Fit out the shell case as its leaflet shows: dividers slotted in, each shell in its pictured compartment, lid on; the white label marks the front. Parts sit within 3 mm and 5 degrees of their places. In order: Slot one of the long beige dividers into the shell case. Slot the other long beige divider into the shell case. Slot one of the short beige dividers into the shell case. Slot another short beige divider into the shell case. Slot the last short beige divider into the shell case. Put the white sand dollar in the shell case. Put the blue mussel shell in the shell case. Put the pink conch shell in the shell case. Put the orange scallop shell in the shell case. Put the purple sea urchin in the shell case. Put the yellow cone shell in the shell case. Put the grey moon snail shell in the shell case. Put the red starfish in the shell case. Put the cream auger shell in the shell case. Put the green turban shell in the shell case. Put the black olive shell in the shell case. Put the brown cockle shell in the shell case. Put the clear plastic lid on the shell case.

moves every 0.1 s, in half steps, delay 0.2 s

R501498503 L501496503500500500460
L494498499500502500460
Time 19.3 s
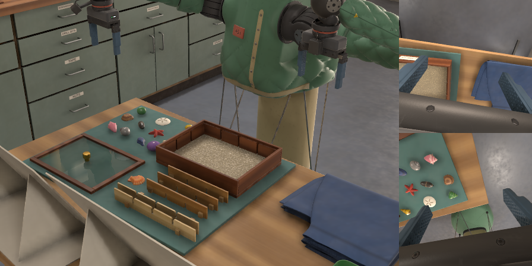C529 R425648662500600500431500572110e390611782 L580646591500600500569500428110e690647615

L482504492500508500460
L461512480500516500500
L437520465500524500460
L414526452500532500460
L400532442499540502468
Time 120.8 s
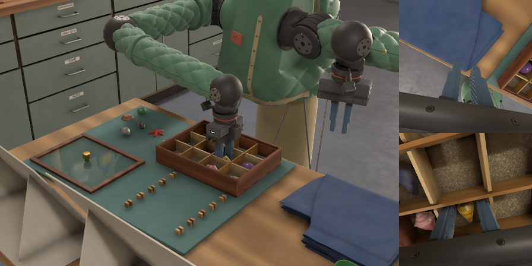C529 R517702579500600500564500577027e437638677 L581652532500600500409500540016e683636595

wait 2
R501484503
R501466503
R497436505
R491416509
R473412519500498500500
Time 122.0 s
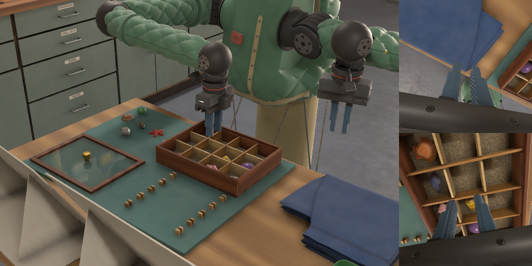C529 R504680586500600500561500579042e424627689 L581652532500600500409500540016e683636595

R387496572500490500500
R390496569502488501500e435506578
R388496570502488501500e438506582
R389498568503490499500e442514582
R386500569501490498500e445516586
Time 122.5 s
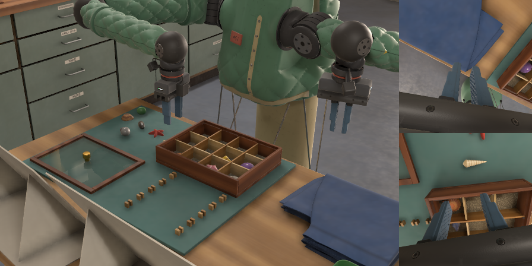C529 R474680604500600499552501585045e403628713 L581652532500600500408500540016e683637595

R386504569500490500500
R401510562500490500500
R411518556502492501500
R438520541502494501500
R461516524
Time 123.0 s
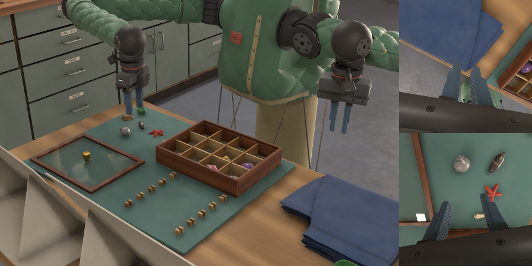C529 R446682621500600499545500590045e390632737 L581652532500600500409500540016e684637595

R482506511500498500500
hold
hold
hold
R501510503
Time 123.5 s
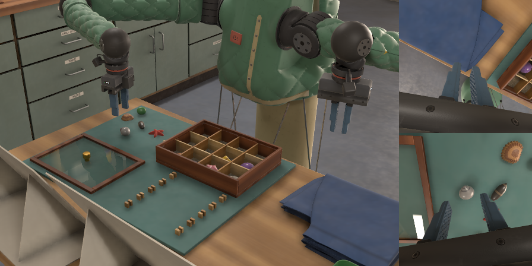C529 R439685625500600500542500591045e388634741 L581653532500600500409500540016e683637595

R503526502
R507542499
R511550497
R514552496
R513550498499500502500e505524482
R507538499
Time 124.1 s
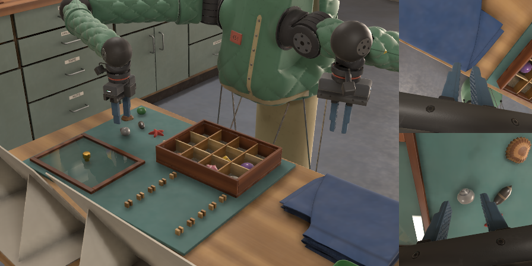C529 R440695624500600500542500591045e388640739 L581653532500600500409500540016e683637595

R504526500
R501514503
R501504503
R499498502
R501498503500500500484
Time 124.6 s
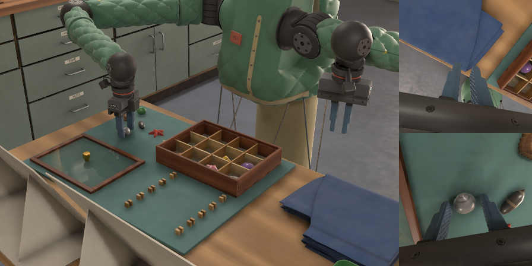C529 R442703624499600500542500591045e388642738 L581652532500600500409500540016e683637595

hold
hold
hold
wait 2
R502484501500500500496
R505468498
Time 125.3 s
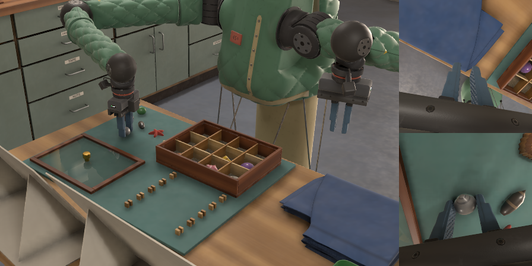C529 R442703624499600500542500591032e388642738 L581652532500600500409500540016e683637595

R524442490500502500500
R543426480500506500500
R571428467500510500500
R593444456500514500500
R606470449500514500500e554480404
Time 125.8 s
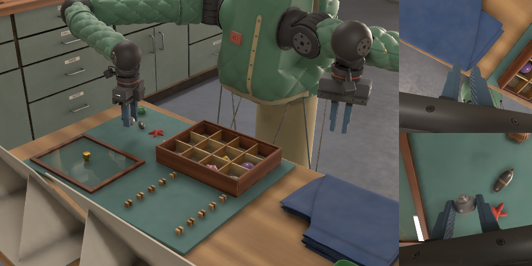C529 R451689619500600500546500589032e392635731 L581652532500600500408500540016e684637595

R611486445498516499500
R614494444498516499500
R613498446498516499500
R605498451500514500500
R588498458497512501500
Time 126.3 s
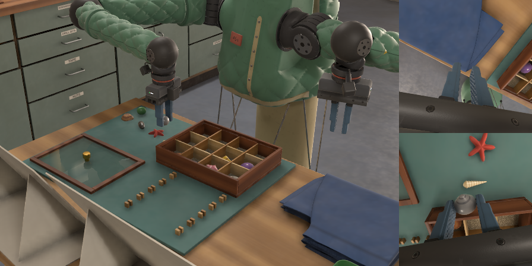C529 R480686604500600501558500581032e407631708 L581652532500600500409500540016e683637595

R560496471497508501500
R537498487498506499500
R516496495
hold
R499496502
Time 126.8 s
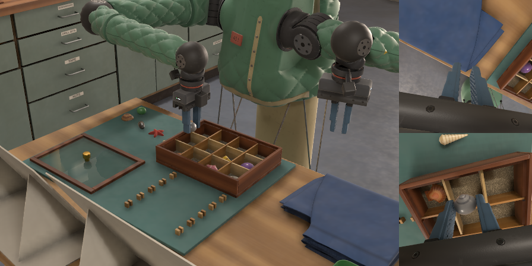C529 R494686597500600500564500577032e416631697 L581652532500600500409500540016e683637595

hold
R499500502
R501508503
R500518504
R500532504
